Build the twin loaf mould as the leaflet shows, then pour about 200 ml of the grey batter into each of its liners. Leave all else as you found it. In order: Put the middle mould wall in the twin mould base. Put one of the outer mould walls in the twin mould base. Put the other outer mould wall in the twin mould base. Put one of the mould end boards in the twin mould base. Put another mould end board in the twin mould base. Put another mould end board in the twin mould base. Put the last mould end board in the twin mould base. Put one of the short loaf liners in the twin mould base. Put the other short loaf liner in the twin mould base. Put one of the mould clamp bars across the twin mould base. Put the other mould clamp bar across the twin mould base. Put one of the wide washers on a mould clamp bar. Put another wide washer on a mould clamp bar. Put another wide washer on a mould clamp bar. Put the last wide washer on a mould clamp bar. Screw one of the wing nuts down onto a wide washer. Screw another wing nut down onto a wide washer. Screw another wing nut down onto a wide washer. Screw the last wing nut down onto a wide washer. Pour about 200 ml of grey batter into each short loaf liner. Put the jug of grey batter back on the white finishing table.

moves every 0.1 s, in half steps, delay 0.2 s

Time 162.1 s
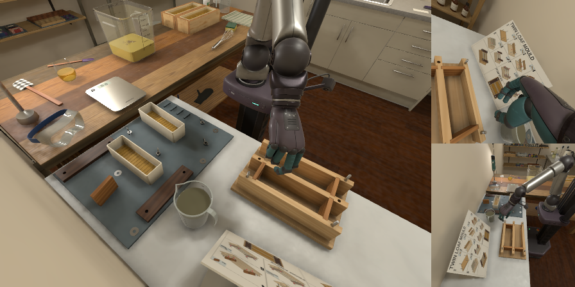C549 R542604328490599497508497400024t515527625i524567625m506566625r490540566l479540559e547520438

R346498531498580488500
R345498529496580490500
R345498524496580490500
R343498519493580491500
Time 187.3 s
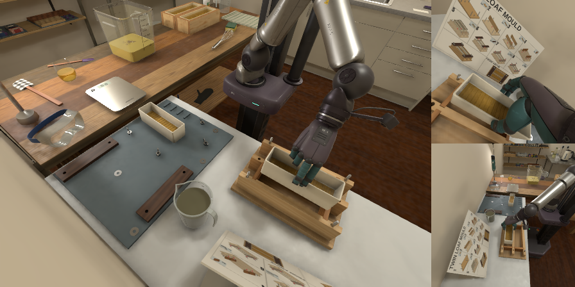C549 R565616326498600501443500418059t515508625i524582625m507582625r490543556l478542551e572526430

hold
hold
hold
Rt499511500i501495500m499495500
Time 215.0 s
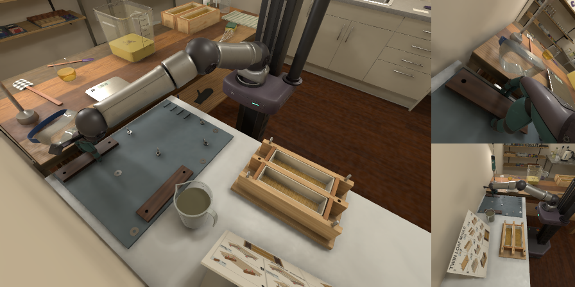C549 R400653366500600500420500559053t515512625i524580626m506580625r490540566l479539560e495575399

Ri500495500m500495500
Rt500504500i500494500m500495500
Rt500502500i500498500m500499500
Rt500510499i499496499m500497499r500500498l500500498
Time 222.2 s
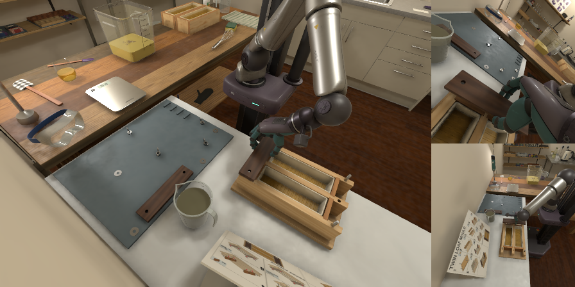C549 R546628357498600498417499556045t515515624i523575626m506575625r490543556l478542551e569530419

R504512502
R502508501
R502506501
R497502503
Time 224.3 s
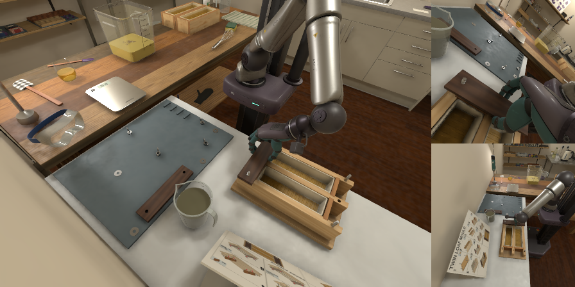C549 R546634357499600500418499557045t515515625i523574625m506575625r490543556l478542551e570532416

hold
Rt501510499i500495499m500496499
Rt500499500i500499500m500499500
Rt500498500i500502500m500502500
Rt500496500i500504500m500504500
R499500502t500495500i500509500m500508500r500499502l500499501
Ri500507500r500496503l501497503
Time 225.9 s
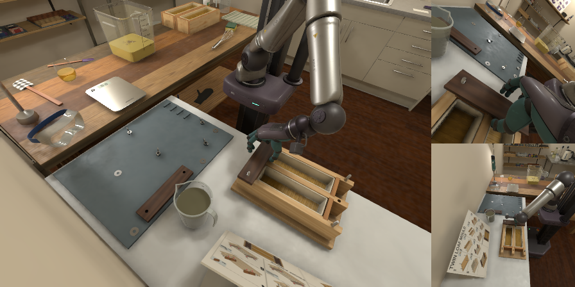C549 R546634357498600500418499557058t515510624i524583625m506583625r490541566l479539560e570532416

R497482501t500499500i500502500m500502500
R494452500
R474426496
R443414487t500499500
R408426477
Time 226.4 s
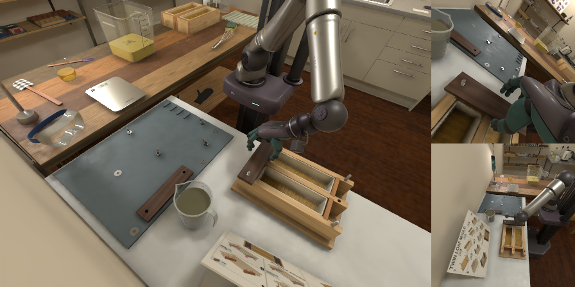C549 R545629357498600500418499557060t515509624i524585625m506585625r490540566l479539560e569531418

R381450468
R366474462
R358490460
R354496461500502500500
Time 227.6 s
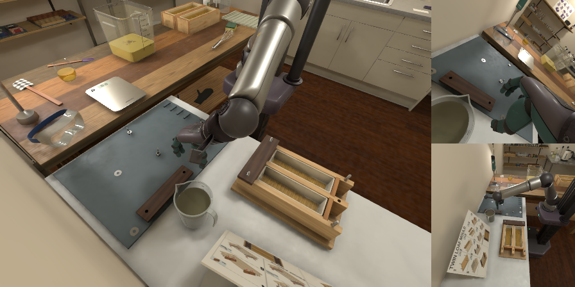C549 R484622338500600501418499557061t515509624i524585625m506585625r490540566l479539560e546542400

R441602486
R462604493
R479598498
R491574501500500500500
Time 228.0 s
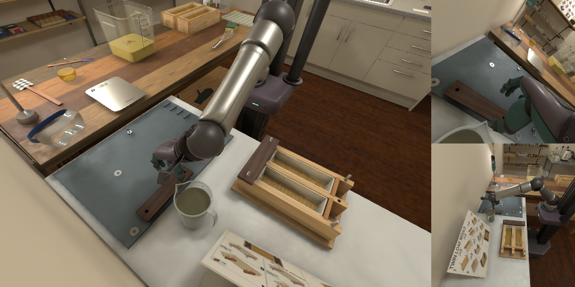C549 R473637335500600500418500557061t515509624i524585625m506585625r490540566l479539560e539551392

R497546501
hold
hold
hold
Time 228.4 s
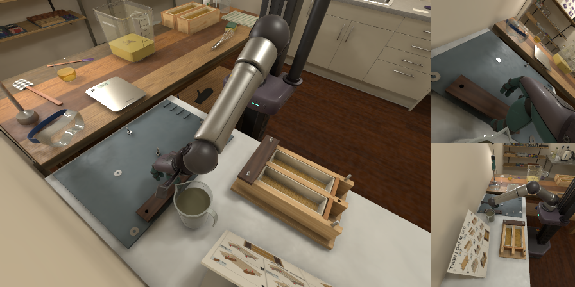C549 R472646335500600501418500557061t515509624i524585625m506585625r490540566l479539560e538556389

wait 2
R500508504
R502518505
R502530505
R500534504
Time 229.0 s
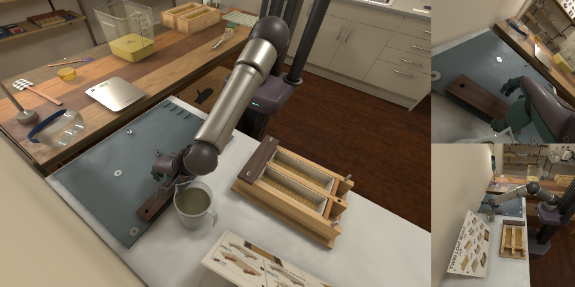C549 R472647335500600501418500557061t515509624i524585625m506585625r490540566l479539560e538556389

R501526503
hold
hold
hold
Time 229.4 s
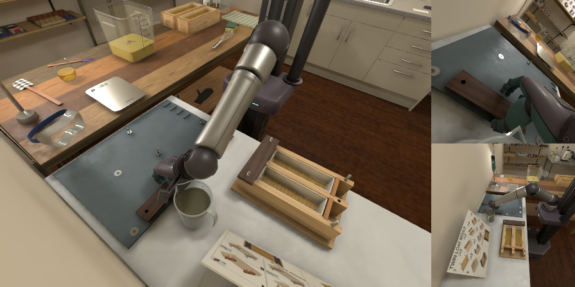C549 R472652335500600501418500557061t515509624i524585625m506585625r490540566l479539560e538559388

hold
Rt500505500i500495500m500495500
hold
Rt500505500i500495500m500495500
Rt500504500i500495500m500495500
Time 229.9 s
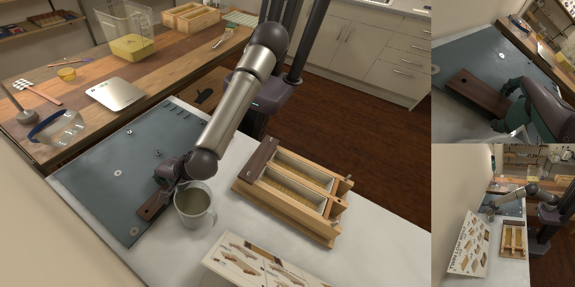C549 R472653335500600501418500557056t515511624i524583626m506583625r490540566l479539560e538559387

Rt500504500i500495500m500495500
Rt500504500i500495500m500495500
Rt500502500i500499500m500499500
Rt500510499i499497499m500497499r500501499l500500498
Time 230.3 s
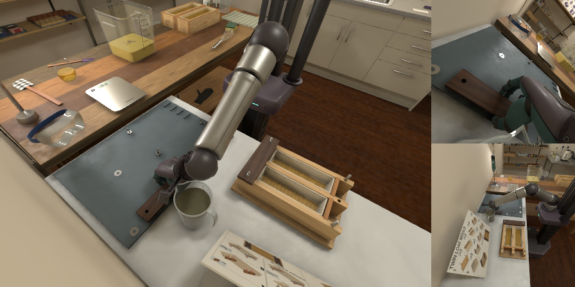C549 R472653335500600501418500557047t515515625i524577626m506577625r490540566l479539560e538559387

Rt501517497i499494499m500494498r500500497
Rt501518497i499492499m500493498l501500497
R498498504t501518497i499490499m500491498r500500497
R498490504m500490498r500500497l501501497
R498482504
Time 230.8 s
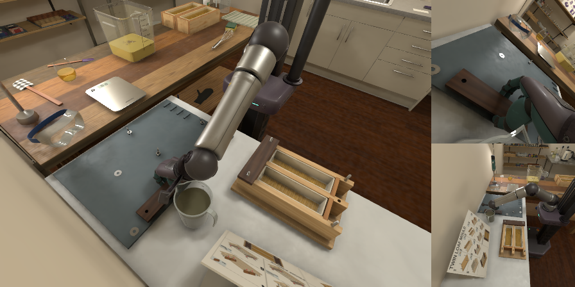C549 R472653335500600501418500557045t515517624i523577625m507577625r491540563l479539557e538559387

R499472502r500500497l500500498
R499468502m499491498l500500498
R499474502r499501497l500500498
hold
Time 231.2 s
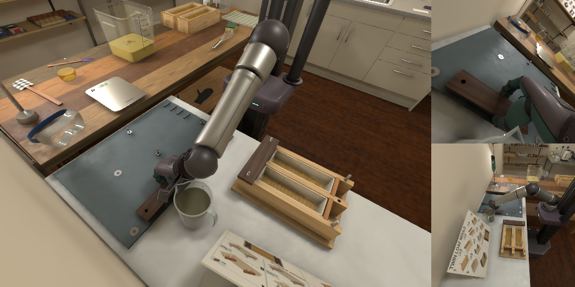C549 R472650335500600501418500557045t515516624i523576626m507576625r491540559l479540554e538557388

Rl500501499
hold
R501496503r500501499l500501499
hold
hold
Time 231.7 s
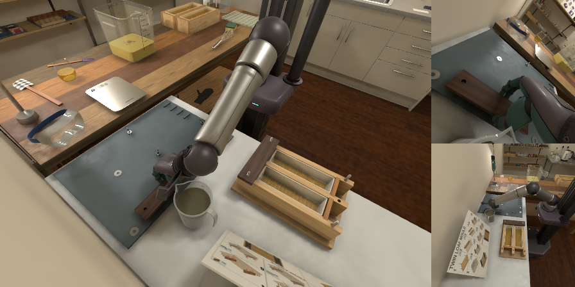C549 R472648335500600501418500557045t515516624i523576626m506576625r490541557l478541551e538556389

Ri500490498r500501499l500501499
R498482504
R498452504
R498414504
R501382503
R503362503498498499500
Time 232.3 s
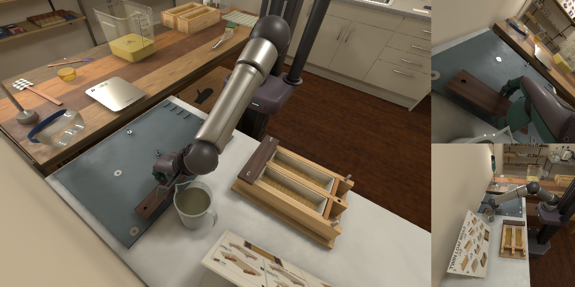C549 R472646335500600501418500557045t515516624i524576625m506576625r490542556l478542551e538555390

R507354503498494499500
R521354507500486500500
R539362510500474500500
R557382513499460502500
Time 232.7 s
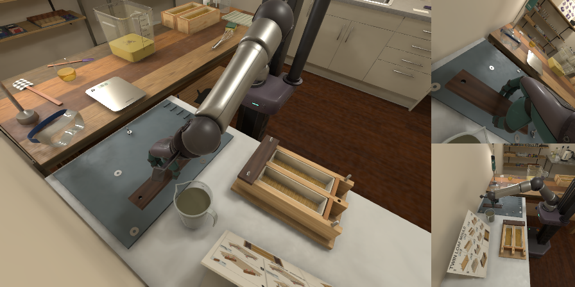C549 R473624335500600500417500556045t515516624i524576625m506576625r490542556l478542551e540546397

R573412517500450500500
R583444519500442500500
R587470519500440500500
R587486519500438500500
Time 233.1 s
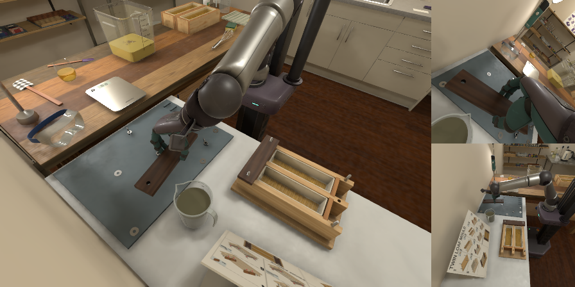C549 R482606337500600500407500538045t515516624i524576625m506576625r490542556l478542551e547534409

R587494519500438500500
R588498517500438500500
R589498515500438500500
R588498513498438499500
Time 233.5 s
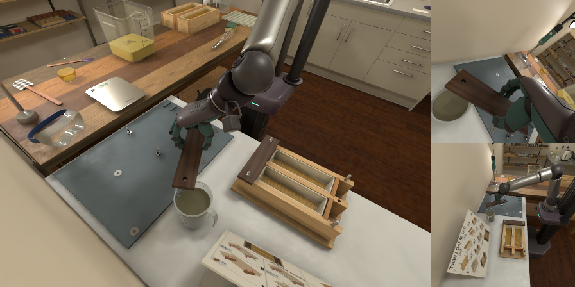C549 R495604339500600500400500505045t515516624i524576625m506576625r490542556l478542551e551526423

R588498508498438499500
R586498506498438499500
R586498501500438500500
R586498501500438500500
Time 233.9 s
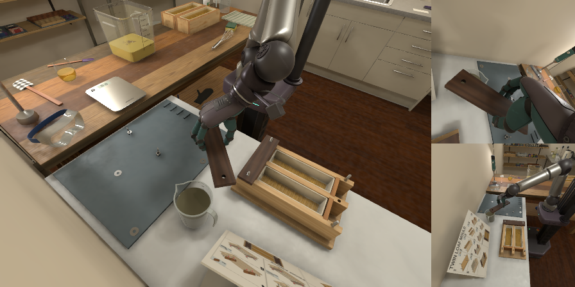C549 R509604340500600500404500472045t515516624i524576625m506576625r490542556l478542551e552521434

R584498501498440499500
R587498499498438499500
R585498499498438499500
R584498496498438499500
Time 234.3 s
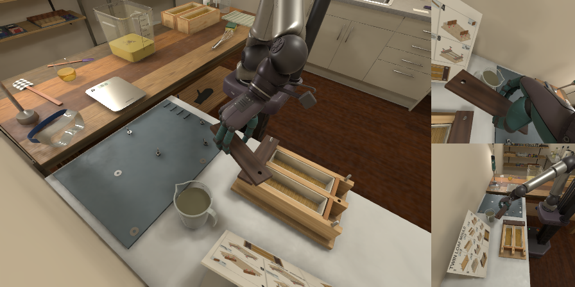C549 R522604340500600500419500442045t515516624i524576625m506576625r490542556l478542551e552519442

R583498493498438499500
R583498489498438499500
R582496485498438499500
R581496482498438499500
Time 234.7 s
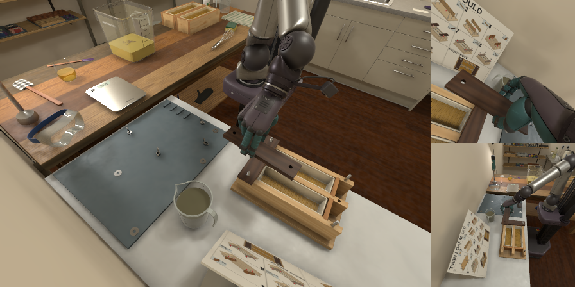C549 R536604339500600499443499418045t515516624i524576625m506576625r490542556l478542551e551518446

R582498480498440499500
R582498480498438499500
R582498480498438499500
R581496477498438499500
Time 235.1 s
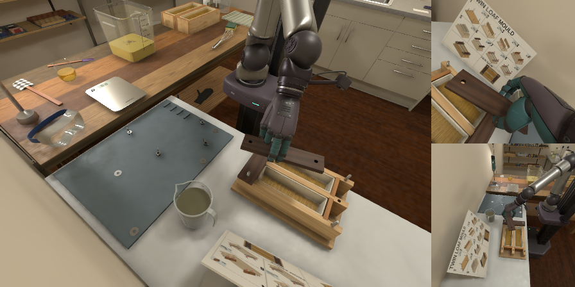C549 R549604336501600499473499404045t515516624i524576625m506576625r490542556l478542551e550518445

R580496475498438499500
R579498472500438500500
R580498470498438499500
R578498468498438499500
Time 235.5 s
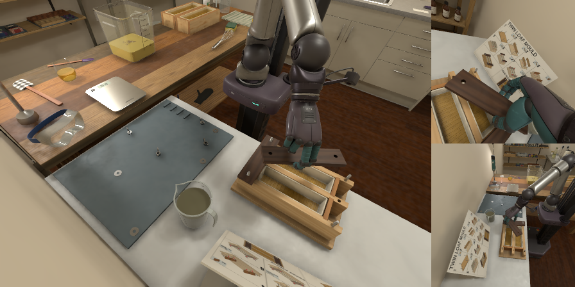C549 R562604332501600499506499400045t515516624i524576625m506576625r490542556l478542551e547519440

R578498463498438499500
R577496461498438499500
R578498459499438497500
R578500459499438497500
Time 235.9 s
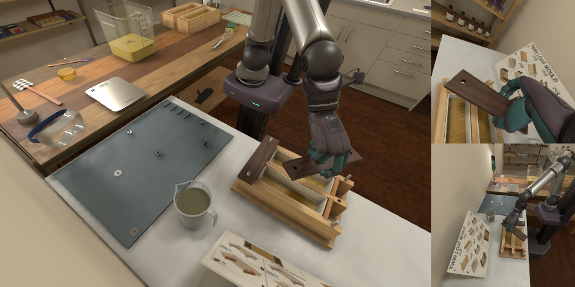C549 R574604326501600499538499408045t515516624i524576625m506576625r490542556l478542551e543522431

R578508459499438497500
R574524464499442497500
R563546468500450500500
R549566475500460500500
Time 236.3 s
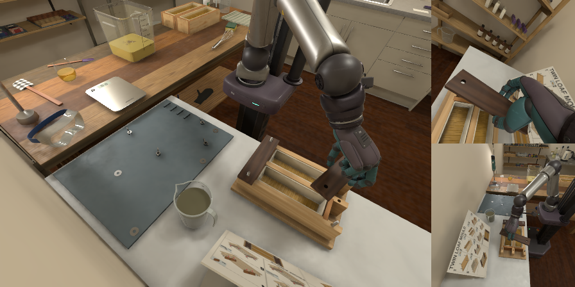C549 R585604320502600500564499423045t515516624i524576625m506576625r490542556l478542551e540527421

R535578484500472500500
R521582491499482497500
R510578498
R504562500
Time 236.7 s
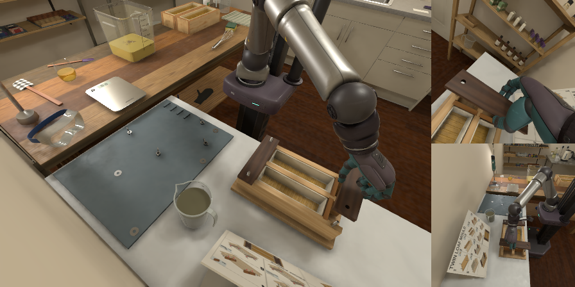C549 R594615315502600501581499442045t515516624i524576625m506576625r490542556l478542551e538538406

R503538503
hold
hold
hold
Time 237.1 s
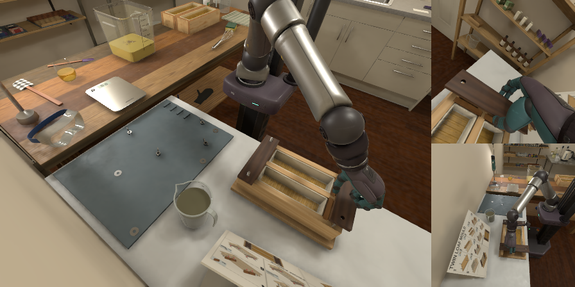C549 R595624314503600500583498444045t515516624i524576625m506576625r490542556l478542551e536541402

hold
R499500502499500502500t502518497i499491499r500501500
R499504502498502504500
R499506502
R501506503
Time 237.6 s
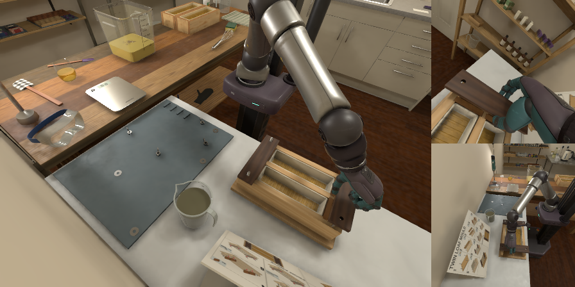C549 R595625314502600500583498444045t515516624i524576625m506576625r490543556l478542551e537541402

R499508502499500502500
R499508502
R499510502
R499510502
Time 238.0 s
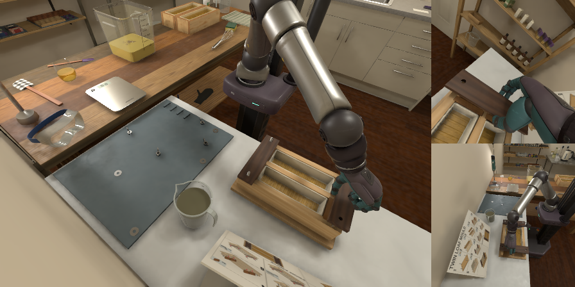C549 R595626314501600500582499443045t516516624i524576626m506576625r490543556l478542551e537541402

hold
hold
hold
hold
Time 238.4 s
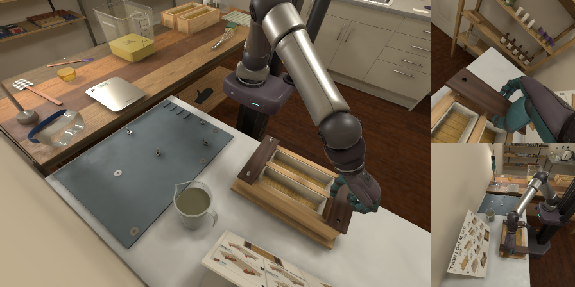C549 R595628314501600500582499443045t516516624i524576626m506576625r490543556l478542551e537541401

R500490504
R500482504
R500478504
R498478504
hold
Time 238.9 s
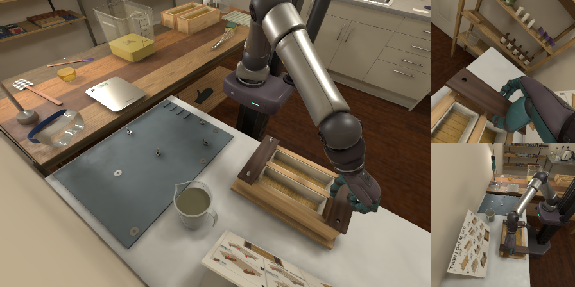C549 R595627314501600500582499443045t516516624i524576626m506576625r490543556l478542551e537541402

R499490502
hold
hold
hold
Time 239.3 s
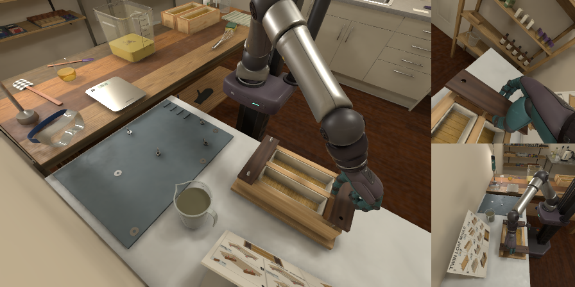C549 R595625314501600500582499443045t516516624i524576626m506576625r490543556l478542551e537540403

R499500502
R499502502499498497500
R499504502
R498506504
R500508504
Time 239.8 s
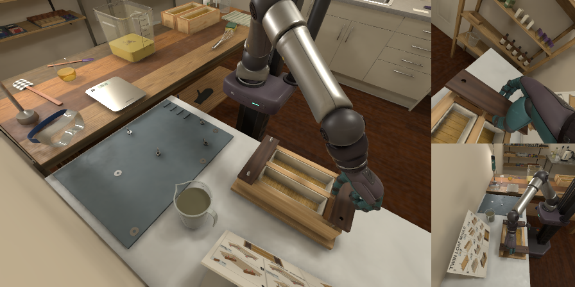C549 R595625314501600499583499444045t516516624i524576626m506576625r490543556l478542551e537540402

R500510504
R501510503
R499510502
Rt500518497
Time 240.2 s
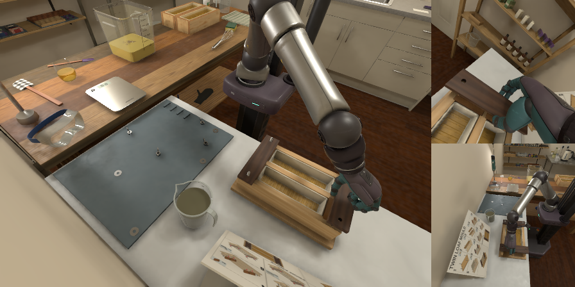C549 R595627314502600499583498444045t516516624i524576626m506576625r490543556l478542551e536541402

hold
R500500504
hold
hold
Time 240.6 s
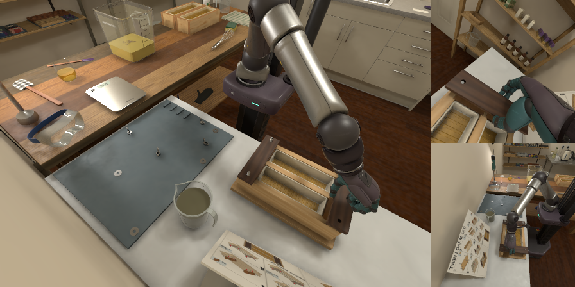C549 R595628314502600499583498444045t515516624i524576626m506576625r490543556l478542551e536542401

hold
R498504504
R498510504502502501500
R498514506
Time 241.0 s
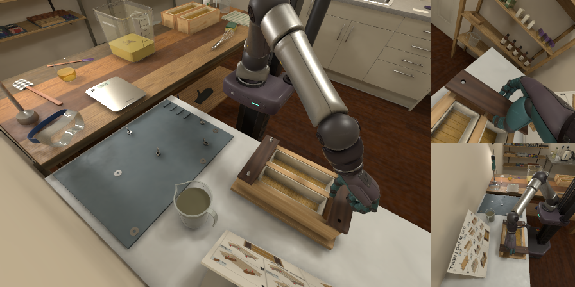C549 R595628314502600499583498444045t515516624i524576626m506576625r490543556l478542551e536542401

R498510506
R498506506
R498504504
R502502501
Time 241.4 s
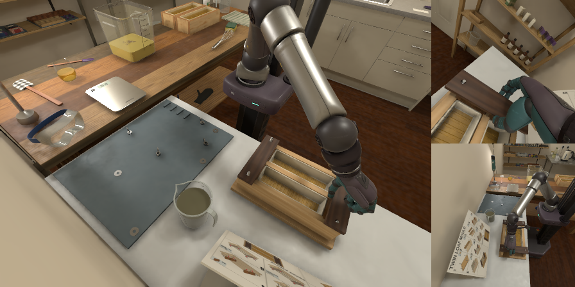C549 R595630314501600500582499443045t515517624i524576626m506576625r490543556l478542551e536542401

R504502500
hold
R503500499
R499500502
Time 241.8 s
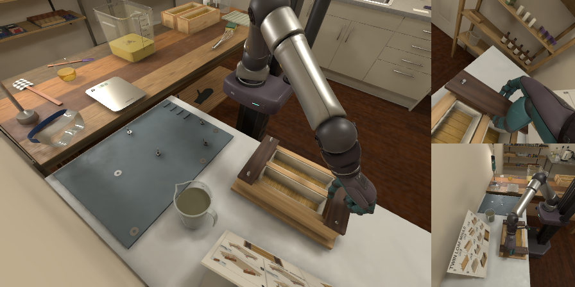C549 R596631314501600500582499443045t514516624i524576626m506576625r490543556l478542551e537543400

R498500504
hold
R498500504
Rt502518496i499491498m500491497
R498498504
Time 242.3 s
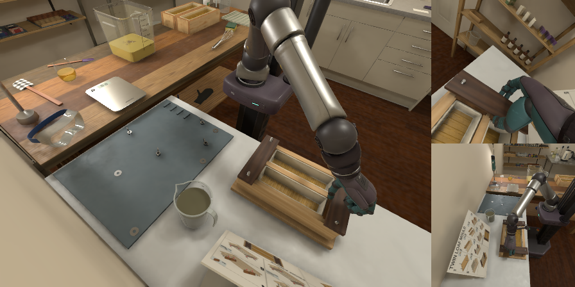C549 R596632314501600500582499443045t514516624i524576626m506576625r490543556l478542551e537543400

hold
hold
R499502502
R499506502
R499512502
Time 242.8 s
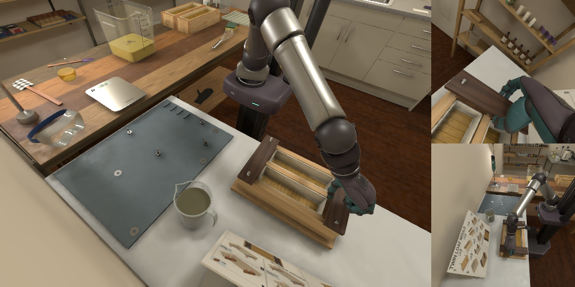C549 R595632314501600500582499443045t515516624i524576625m506576625r490543556l478542551e536543400

R498512504
R500508504
hold
hold
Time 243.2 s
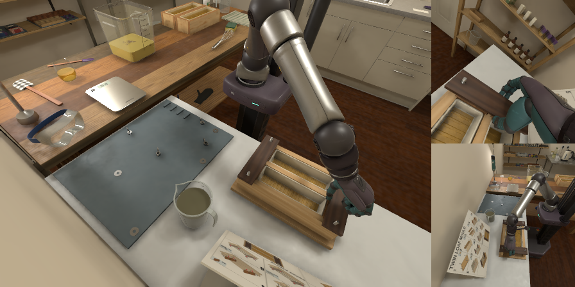C549 R595634314501600500582499443045t515516624i524576625m506576625r490543556l478542551e536544399

Rt502514498i499493499m500494498
Rt501505500i500498500m500498500
Rt500499500i500501500m500501500
Rt500497500i500503500m500503500
Rt500495500i500505500m500505500
Rt500495500i500506500m500506500r500498504l500498504
R499498502t500497500i500504500m500504500r500499504l500499503
Rt500499500r500498507l501498506
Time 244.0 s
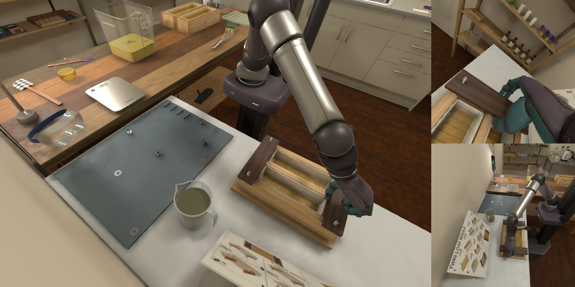C549 R596634314501600500582499443054t515511624i523580625m506580625r490543556l478542551e536544399

Rt500501500l500500503
Rr500500503l500500503
Rr500500502l500500502
Rr500500502
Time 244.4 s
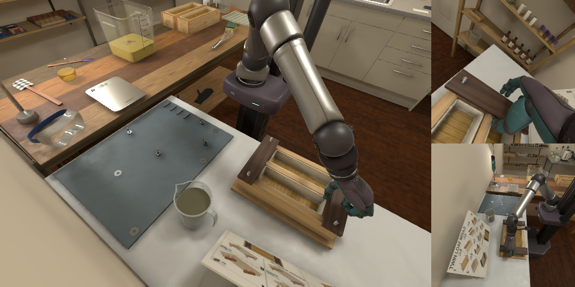C549 R595634314501600500582499443058t515510624i523583625m506583625r490541563l478540557e536544399

hold
Rr500500501l501500501
hold
R498492504l500499501
R498466504l500499501
R498436504
R499418502
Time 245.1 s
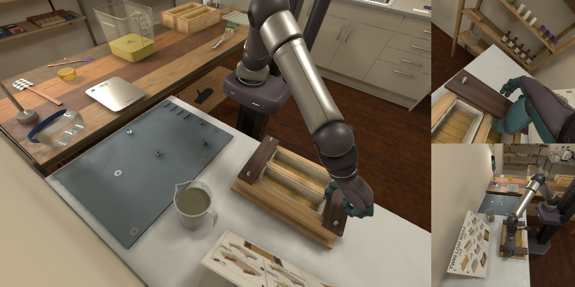C549 R595634314501600500582499443057t515511624i523583625m506583625r490541566l479539559e536543400

R501416503
R501440503
hold
R498486504
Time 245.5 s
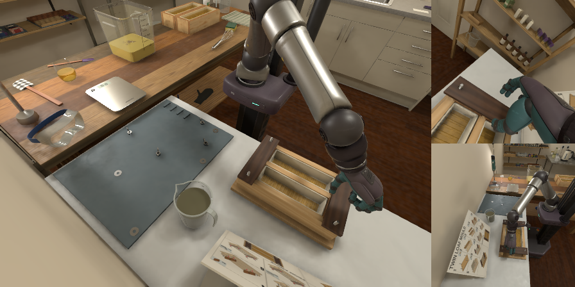C549 R595624314501600500582499443057t515511624i523583625m506583625r490541566l479539560e537540403

R498494504
hold
hold
hold
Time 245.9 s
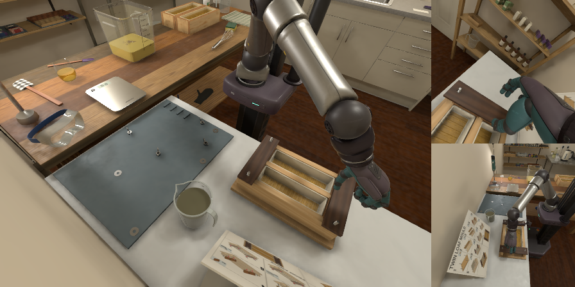C549 R595620314501600500582499443057t515511624i523583625m506583625r490541566l479539560e537539404

Rt500497501i499504501m500495499
Rt500491501i497511501m499479490
Rt500483500i494517499m499467472
Rt501482498i494517497m500469458
Rt501487498i495511498m502484465
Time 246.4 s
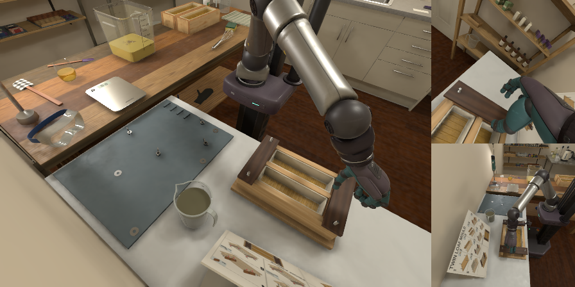C549 R595620314501600500582499443060t515507625i522588626m506575622r490541566l479539560e537539404

Rm501494480
Rm500499492
Rm500499496
R494498504t500505502i500490502m500500498
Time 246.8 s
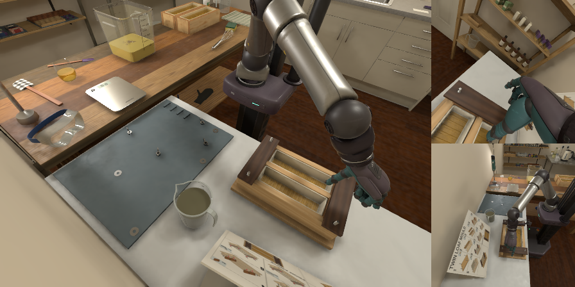C549 R595620314501600500582499443072t515488623i515606624m506544577r490541566l479539560e537539404

R468498508500506500500t500511501i500483499
R435500516500512500500t500512501i500485497
R397500524500520500500t500511500i500488488
R371500529500526500500i501488484
